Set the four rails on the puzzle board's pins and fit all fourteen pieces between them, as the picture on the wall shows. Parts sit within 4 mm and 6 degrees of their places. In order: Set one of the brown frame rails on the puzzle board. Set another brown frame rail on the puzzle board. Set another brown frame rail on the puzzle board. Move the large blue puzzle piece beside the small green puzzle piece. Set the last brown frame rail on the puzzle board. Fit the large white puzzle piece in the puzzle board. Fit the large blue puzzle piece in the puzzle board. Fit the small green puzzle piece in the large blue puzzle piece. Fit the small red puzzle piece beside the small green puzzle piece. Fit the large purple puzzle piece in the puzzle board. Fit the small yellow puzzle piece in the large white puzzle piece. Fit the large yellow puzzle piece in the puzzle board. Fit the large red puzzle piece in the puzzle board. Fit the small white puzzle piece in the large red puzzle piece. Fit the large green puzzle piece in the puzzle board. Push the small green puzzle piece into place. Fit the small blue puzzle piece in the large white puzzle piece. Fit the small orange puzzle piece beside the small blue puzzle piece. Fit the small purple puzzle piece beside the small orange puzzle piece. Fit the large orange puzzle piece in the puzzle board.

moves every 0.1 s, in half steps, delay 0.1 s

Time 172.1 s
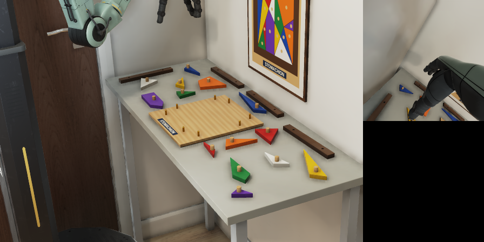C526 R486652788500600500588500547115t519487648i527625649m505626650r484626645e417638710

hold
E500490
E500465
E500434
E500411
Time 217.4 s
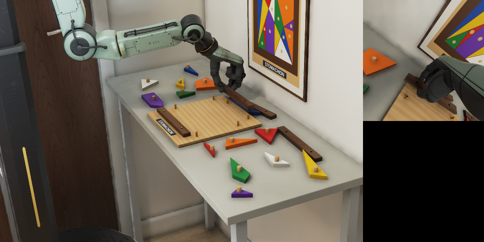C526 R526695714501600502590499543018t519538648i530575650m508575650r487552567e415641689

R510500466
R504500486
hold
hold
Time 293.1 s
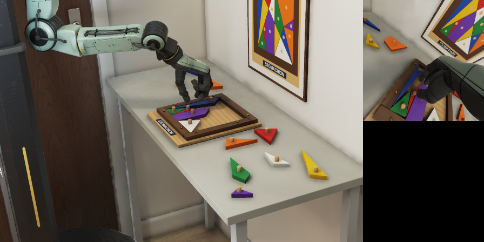C526 R498693697499600502591500541022t519536648i531577650m508577650r487548580e388632690

R504500554500530500500
R504500552500530500500
R504500552500530500500
R502500552500530500500
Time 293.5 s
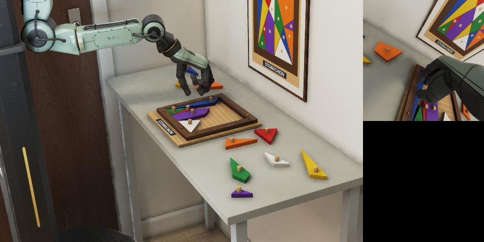C526 R499693709499600501598501518023t519535648i531577650m508577650r487548580e385631686

R498500550500532500500
R496500550502532500500
R496500552502532500500
R494500554500534500500
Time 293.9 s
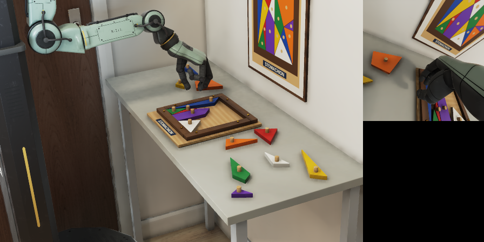C526 R498693720500600501600501494023t519535648i531577650m508577650r487548580e389632683

R488500558500538500500
R484500562500542502500
R478500564500546502500
R470502570500550502500
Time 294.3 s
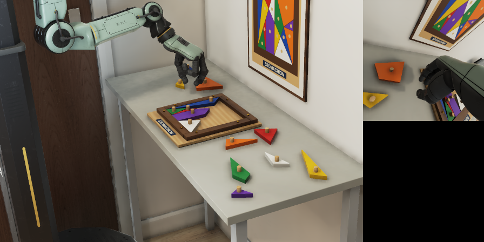C526 R496693733500600501594500465023t519535648i531577650m508577650r487548580e398633685

R464506574500554502500
R458510574500556502500
R454514572500554502500
R462514556500542504500
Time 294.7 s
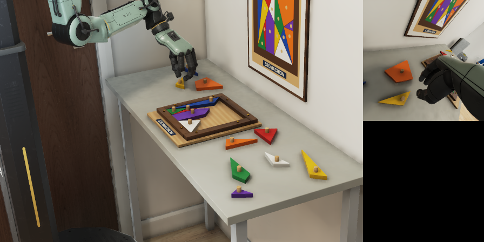C526 R488694749502600500572499431023t519535648i531577650m508577650r487548580e410632698

R476512534500528504500
R488508516500514504500
R496504504
hold
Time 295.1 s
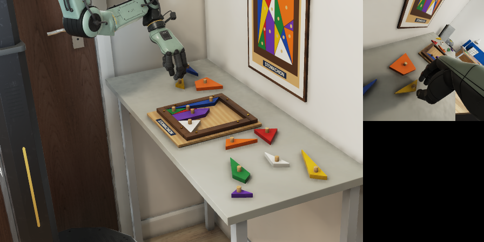C526 R482696757501600499554499416023t519535648i531577650m508577650r487548580e415630709

hold
R512508508502500502500m500499500
R522516514t500504500i500497500m500496500
R520522510i500496500m500495500
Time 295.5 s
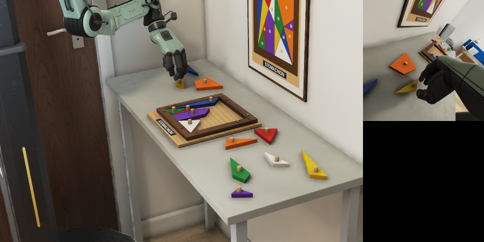C526 R482697757500600500554500416023t519535648i531577650m508577650r487548580e416629710

R510526506m500495500
R502520500t500503500i500496500m500495500
R500510500t500503500i500496500m500495500
Rt500503500i500496500m500495500
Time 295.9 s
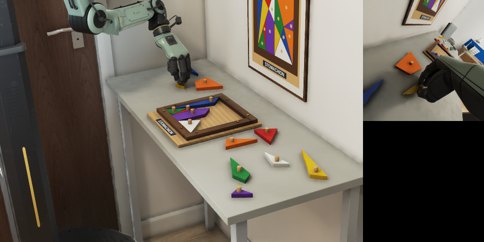C526 R485702760499600500554501416014t520539648i531573650m508571650r487548580e418628713

Rt500503500i500496500m500495500
Rt500504500i500496500m500495500
Rt500499500i500496500m500498500
Ri500495500m500500499
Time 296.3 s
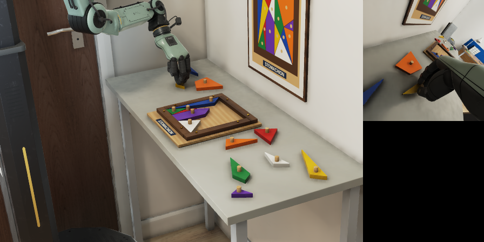C526 R485703760500600501554501416006t519542649i531568650m508566650r487548580e418628713

Ri500495500
R500498500t500504499i500500499m500498499r500500499
Rt501508498i499500499m500496499r500500497
R500500500t501506499m500497500r500500496
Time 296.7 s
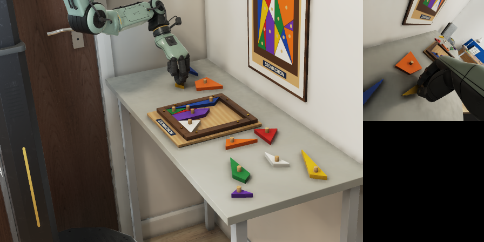C526 R485702760500600501554501416005t519540649i531564650m508566649r487548580e418628713

hold
Rt500504499i500498499m499497499r500500496
hold
Rr500500497
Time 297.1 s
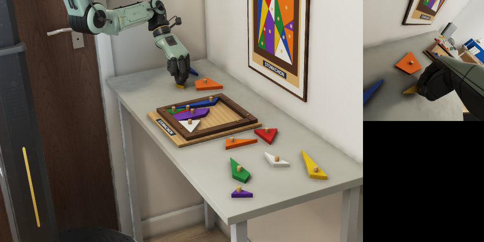C526 R485702760499600501554501416003t520543648i530565649m508564650r487548576e418628713

Rr500501497
Rt499505499
R500498500
R500482500r499501498
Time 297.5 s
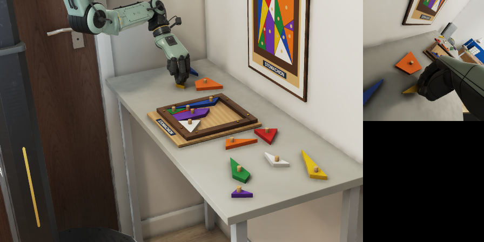C526 R485702760499600501554501416002t520543648i531565649m508564650r487549572e418628713

R500462496500498500500i499497500m500497499
R504450486500490500500
R512448470500480500500i499497499m500496498r500501499
R522466444502460500500t500506498r500501499
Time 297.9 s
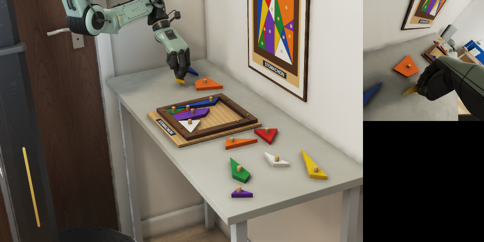C526 R486695758499600501557501418002t519543648i530565650m508564650r486550570e417629710

R530488420502444500500r500501498
R530498414502442498500
R526500420500444496500r500501499
R524502424500446496500
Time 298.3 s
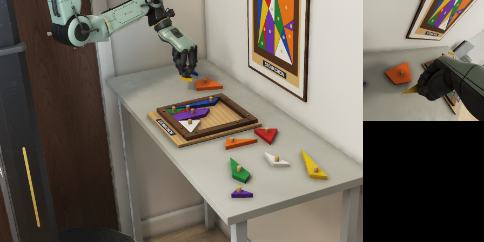C526 R492691743498600502583502444001t519543648i530565649m508563649r486551568e406633693

R520502432500454498500
R514500442500460498500
R514500446502462496500
R514502446502464496500
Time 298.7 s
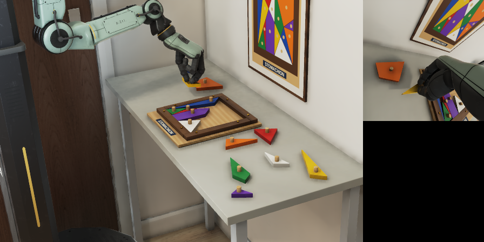C526 R496691730498600501596502473001t519543648i530565649m508563649r486552568e394632684

R510502446500466498500
R508500450500468498500
R508500452500468498500
R508500452500468498500
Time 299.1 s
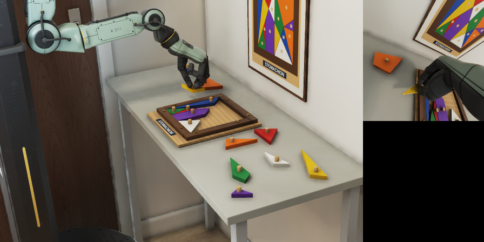C526 R498691718499600502600501501001t519543648i530565649m508563649r486552568e387632684

R506500452500470498500
R506500450500468498500
R504502448498466498500
R504502446498466498500
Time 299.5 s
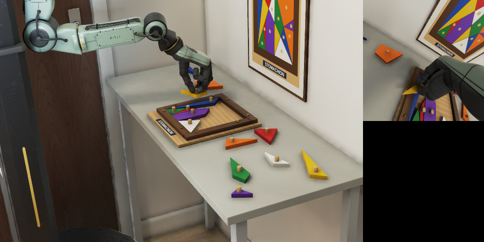C526 R500691706500600503596499528001t519543648i530565649m508563649r486552568e387632688

R504500446500466500500
R504500448500466500500
R504502440498462500500
R502502428498454500500
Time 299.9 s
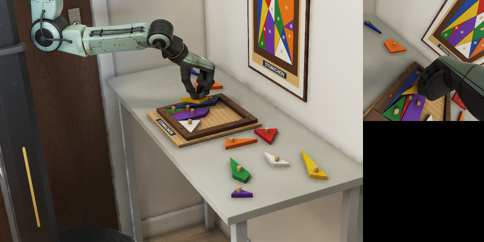C526 R501691694500600503585498552001t519543648i530565649m508563649r486552568e394632690

R502502426500454500500
R502502440500464500500
R500502460500474500500
R500500482
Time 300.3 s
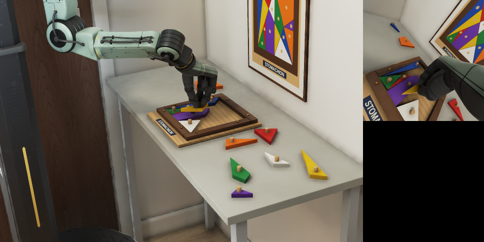C526 R502691681501600503567497574001t519543648i530565649m508563649r486552568e407633686

hold
R500500502498500502500
Rt499506499m500496498
R500500500500498500500
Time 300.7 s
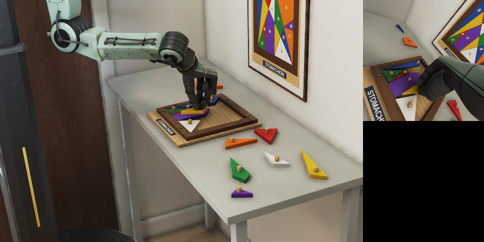C526 R502691677500600503561497580001t519543648i530565649m508563649r486552568e410632685

R500504500500496500500
R500510502498494502500
R500518504
R500524502
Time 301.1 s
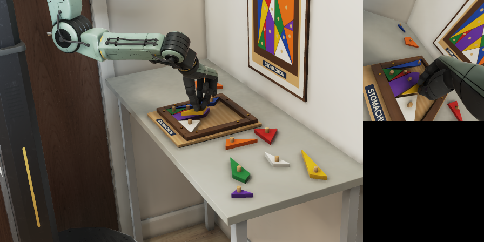C526 R502693677499600502558498581002t519543649i530565649m508563649r486552568e411632684

R500524500
R500520500
R500516500
R498512500
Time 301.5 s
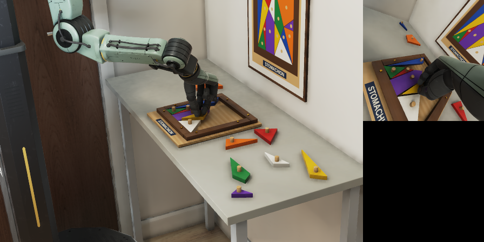C526 R502698678499600502558499582002t519543649i530565649m508563649r486552568e412632684

R494506500
R490502500
R488502500
R490502500
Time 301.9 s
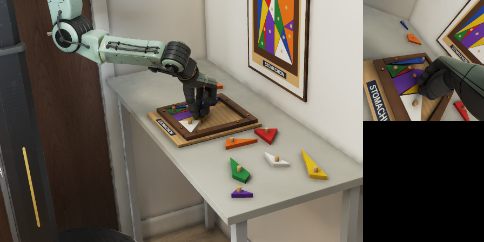C526 R501699678499600502558499582002t519543649i530565649m508563649r486552568e411632684

hold
hold
Rt499506498i500499500
R500500500t499503499m500498499
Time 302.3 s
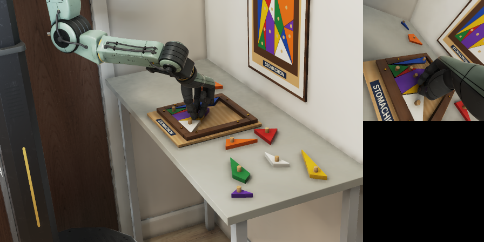C526 R500699678499600502558499582002t519543649i530565649m508563649r486552568e410632685

Rt500499500i500500499m500501500
R500498500i500500499
Rt500499500i500501500
Rt500499500i500501500m500501500
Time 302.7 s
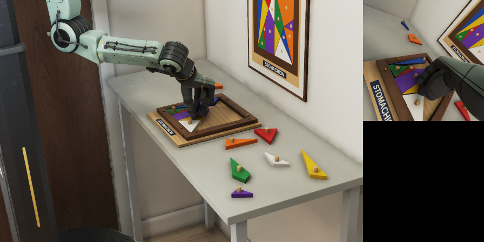C526 R500699678499600502558499582004t519542649i531566649m508564650r486552568e410632685

Rt500498500i500502500m500502500
Rt500495500i500506500m500507500r500499501
R500496500t500493500i500510501m500513500r500498505
R500480500t500495500m500510500r500499506
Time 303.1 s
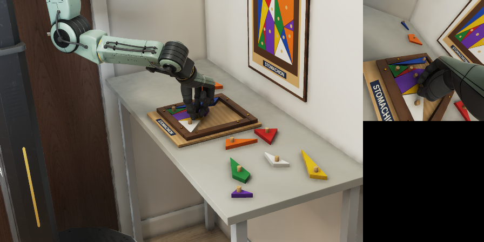C526 R500699678499600502558499582011t519539649i531570649m508568649r486551568e410632685

R500466498r500499506
R508466488500506500500r500499506
R520472474500516500500r500499505
R542474450500530500500r500499504
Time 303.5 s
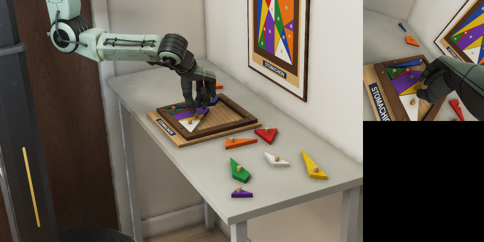C526 R501693676500600502561499579022t519535649i531577650m508577650r486549576e409632685

R560472428500542500500t500501500
R572468414500552502500
R576464408498556502500r500500501
R578462404498558500500
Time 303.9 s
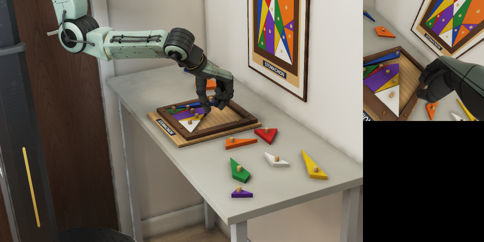C526 R515686659499600503584499554022t519536649i531577650m508577650r486549579e417631680

R580462404498560500500
R580462404496560500500
R580464404496558500500
R580464404498558500500
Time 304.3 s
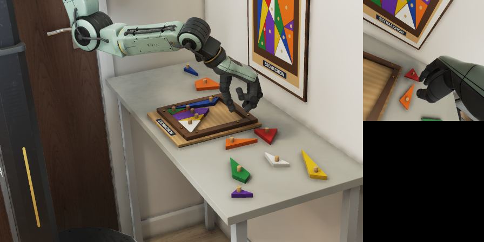C526 R533678638499600502599501512022t519536649i531577650m508577650r486549580e428628673

R580462404496558500500
R578462404496558500500
R578462406496558498500
R578464408496556498500
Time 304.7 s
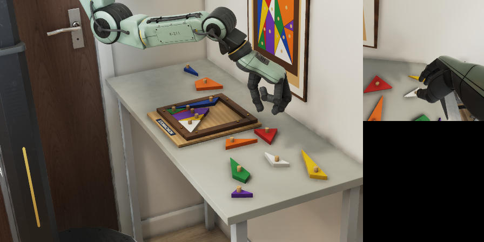C526 R548671620499600502596502474022t519536649i531577650m508577650r486549580e444620664

R574466414496554500500
R564470426496546500500
R552474438496538500500
R546478446496534500500
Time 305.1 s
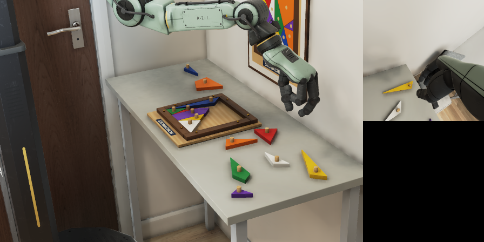C526 R566663599499600502576502435022t519536649i531577650m508577650r486549580e462606656

R536482458498528498500
R526488472498520498500
R514494486
R504496496498502500500
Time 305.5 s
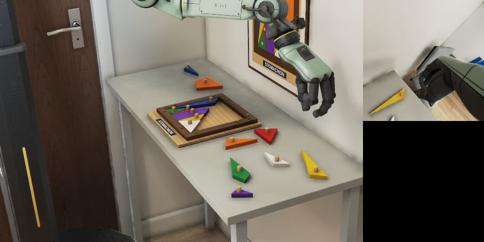C526 R573659590500600501563501422022t519536649i531577650m508577650r486549580e474593651

hold
hold
R500502502
R500506502e500508502
